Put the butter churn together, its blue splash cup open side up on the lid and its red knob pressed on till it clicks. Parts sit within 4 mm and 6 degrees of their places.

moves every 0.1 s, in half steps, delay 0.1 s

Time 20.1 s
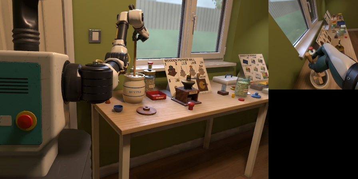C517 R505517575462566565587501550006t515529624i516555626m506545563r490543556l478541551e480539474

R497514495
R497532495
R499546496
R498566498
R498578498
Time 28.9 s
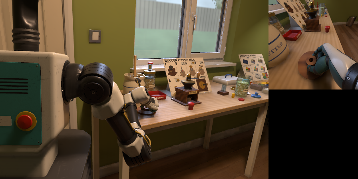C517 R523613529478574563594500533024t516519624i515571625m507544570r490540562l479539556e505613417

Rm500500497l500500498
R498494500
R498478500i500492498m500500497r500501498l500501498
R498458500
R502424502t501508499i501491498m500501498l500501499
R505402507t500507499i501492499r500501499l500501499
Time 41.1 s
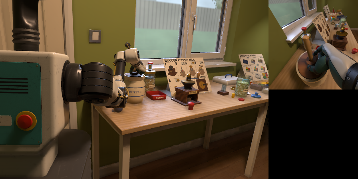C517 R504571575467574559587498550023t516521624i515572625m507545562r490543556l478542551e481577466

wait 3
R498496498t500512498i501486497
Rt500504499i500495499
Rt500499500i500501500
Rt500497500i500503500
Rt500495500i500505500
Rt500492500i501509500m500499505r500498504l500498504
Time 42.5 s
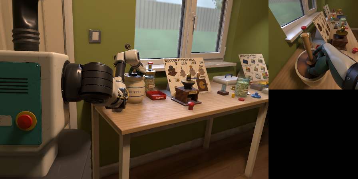C517 R504572575467574559587498550036t516512624i515581626m507543572r490541563l479539557e481578466

Rt498499500r500500502l500500502
hold
Rr500499501
R500490492t498487500i500511500r500499501
R506478483t498484500
R513462468t499488500
R519446451t501499500
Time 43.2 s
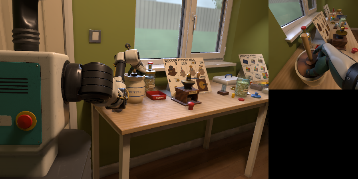C517 R505571574467574559587499550051t514501625i515590626m507543574r490540566l478539559e481578465

R512452435500498500500i500501500
R494472425t501504500
R473504418498496500500
R455528414498494500500
R446546410
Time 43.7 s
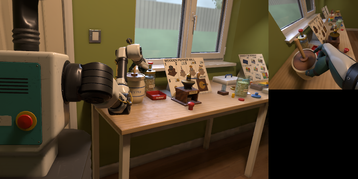C517 R506564559467574559586498550052t515501625i515593626m507543574r490540566l478539559e485585461

R442552409498494502500
R440554411498494502500
R442554411498494502500
R441562413498494502500
R446566419498492500500
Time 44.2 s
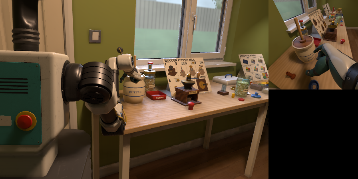C517 R493576538464574557584499554052t515501625i515593626m507543574r490540566l478539559e479603447

R452574428498492500500
R463576443498492500500
R474572459
R486558479
R492538492
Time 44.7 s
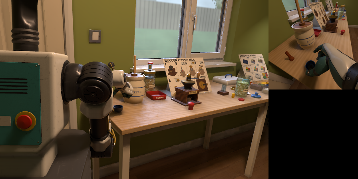C517 R483593522461575554581500558052t515501625i515593626m507543574r490540566l478539559e469616427

hold
R498502500
hold
hold
hold
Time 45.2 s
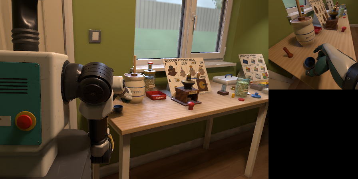C517 R482599522461575554581500559052t515501625i515593626m507543574r490540566l478539559e468618423

R499508506
R499520514
R498532520
R497538522
R496538518
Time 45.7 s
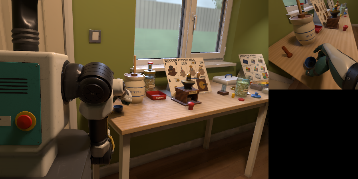C517 R482604525461575554581500559052t515501625i515593626m507543574r490540566l478539559e469618423

R497534512
R497530505
R495526503
R496516499
hold
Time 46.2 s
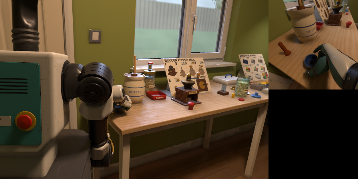C517 R482612527461575554581500559052t515501625i515593626m507543574r490540566l478539559e469619420

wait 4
R498496500
hold
hold
R498496500
hold
hold
Rt500504500i500496500
hold
Rt500504500i500496500
Rt500504500i500496500
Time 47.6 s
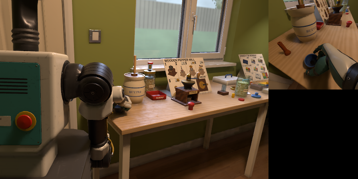C517 R482613527461575554581500559048t515504625i515590626m507543574r490540566l478539559e468620419

Rt500504500i500496500
Rt500504500i500496500
Rt500504500i500496500
Ri500496500
Rt500503500i500496500
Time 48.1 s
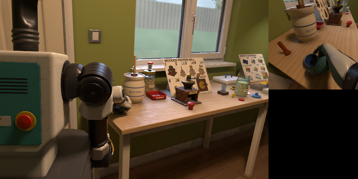C517 R482613527461575554581500559038t515510625i515583626m507543574r490540566l478539559e468620419

Rt500503500i500495500
Rt500503500i500500499
Ri500497500
Rt501507499i501492499m500500498r500500498l500500498
Rt501512499i501486499m500500497r500500497l501500497
Rm500500497
Rt501514499i501486499m500500497r500500497l501501498
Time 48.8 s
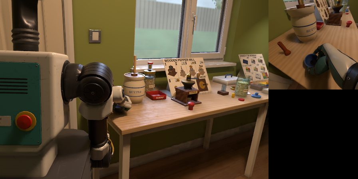C517 R482613527461575554581500559034t515512624i515579625m507543571r490540563l479539557e468620419

Rm500500497r500500497l501500498
Rm500500497l500500498
Rm500500497r500500497l500500498
hold
R498486498m500500497r500501497l500501498
R498470498
R502444500
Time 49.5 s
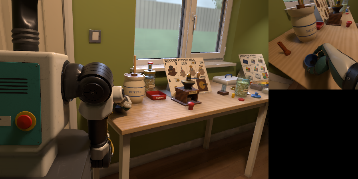C517 R482612527461575554581500559034t515513624i515579626m507543566r491540558l479540553e468620419

R507420504m500501498r499501499l500501499
R516400510500502500500
R526390514500504500500
R535388520500506500500m500501499r500502499
R540388523500508500500
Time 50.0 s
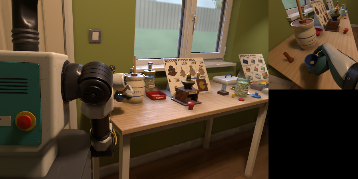C517 R485594529462575554582500558034t515513624i515579626m507544563r490541557l478542552e472614431

R542390524500508500500
R544390524500508498500
R544388524500508498500
R544390524500508500500
R541388525500510500500
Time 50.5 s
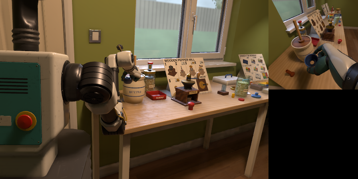C517 R495569536466575557585500552035t515513624i515579626m507545563r490543556l478542551e481599451

R541390527500510500500
R536394532500508498500
R530404541500508498500
R521416556
R509428570502500500500
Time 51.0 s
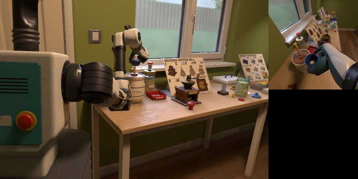C517 R506544544470575558589500546035t515513624i515579626m507545563r490543556l478542551e485577465

R500438584502496500500
R492450594502494500500
R486458599502494498500
R483470597502494498500
R486486575
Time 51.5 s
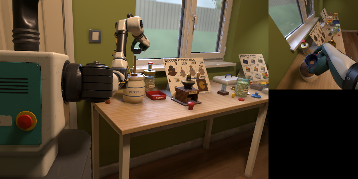C517 R506530564468575557587501549035t515513624i515579626m507545563r490543556l478542551e481554473

R491508543
R495518515
hold
hold
hold
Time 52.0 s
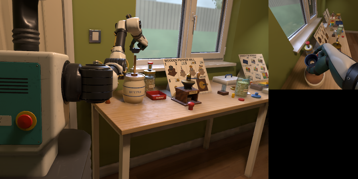C517 R505532575467575557587500550035t515513624i515579626m507545563r490543556l478542551e479546474

hold
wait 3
R497496495
hold
hold
hold
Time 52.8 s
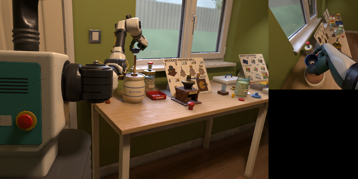C517 R505532575467575558587500550035t515513624i515579626m507545563r490543556l478542551e479546474

R497502497
R497508497
R498514498
R498516498
R498516498
R498516498
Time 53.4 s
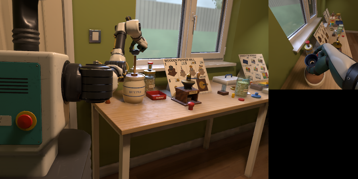C517 R504535575467575558587500550035t515513624i515579626m507545563r490543556l478542551e479549474

R499526496
R497542495
R497560497
R497574497
R497578497
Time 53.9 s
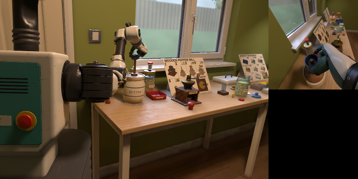C517 R504543575467575558587500550035t515513624i515579626m507545563r490543556l478542551e480557473

R497572497
R497560497
R498548498
R499536496
R498526498
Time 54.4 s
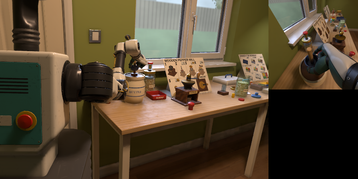C517 R504561575467575558587500550035t515513624i515579626m507545563r490543556l478542551e480569469

hold
R497502497
hold
Rt500514498i502486498
R498496498
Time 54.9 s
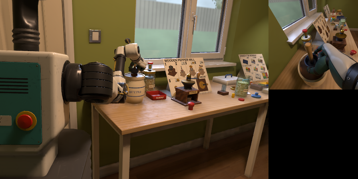C517 R504564575467575558587500550035t515513625i515579626m507545563r490543556l478542551e480572468

Rt500507499i501493499
Rt501500500i499500500
Rt500498500i499502500
Rt500496500i499504500
Rt500491500i500509500m500499503r500499502l500499502
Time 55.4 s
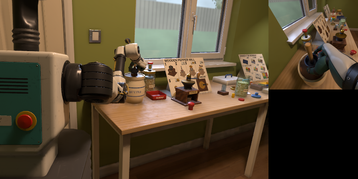C517 R504564575467575558587500550037t515511624i515581626m507545563r490543556l478542551e480572468

Rt500493500m500499506r500500504l500498504
Rt500496500r500499503l500499503
Rm500500506r500497504l501498503
Rt500501500m500500506r500498504l501498503
Rr500498504l501499503
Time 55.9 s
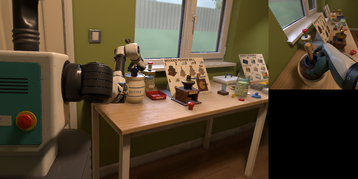C517 R504564575467575558587500550049t515503624i515590626m507544569r490541560l478540555e480572468

Rr500500502
Rr500500502l500500501
Rr500500502l500500501
R499494496m500500501r500500502
R503484488l500501501
R509472477
R523454462
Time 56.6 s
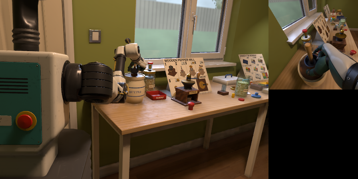C517 R505564574467575558587500550048t515504624i515590626m507544574r490540566l479539559e481572468

R538444449
R557450445500506500500
R571470448502512500500i500499500
R586496453502516502500
R597512458502518500500
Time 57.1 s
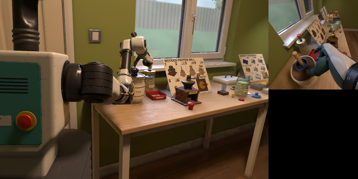C517 R515554564469574559589499546048t515504624i515590626m507544574r490540566l478539559e489573466

R605522462502520500500
R604526464502522500500
R600528463502522502500
R600534463502522500500
R598538462502520500500
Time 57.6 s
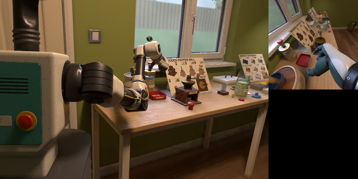C517 R540560555479573565595500531047t515504624i515589626m507544574r490540566l478539559e505578458

R598544464502518500500
R596546466502516500500
R594550465502516498500
R592554465502516498500
R592558465502514500500
